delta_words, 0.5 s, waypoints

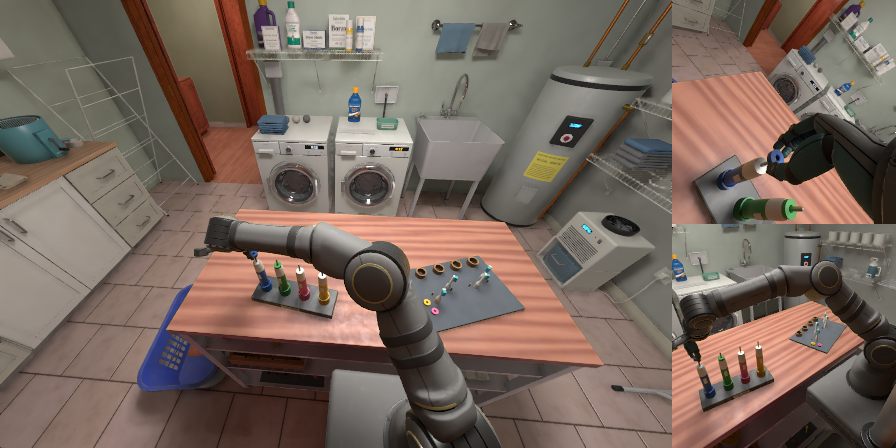R -242 511 420, 0 100 0, -6 0 100, 16, tips 13 25 105, 20 53 105, 5 54 105. Base. Camera 723, 0 68 73, 100 0 0

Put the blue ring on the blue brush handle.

R right 1 down 30 near 1 close 15t500506499i500497499m500497499
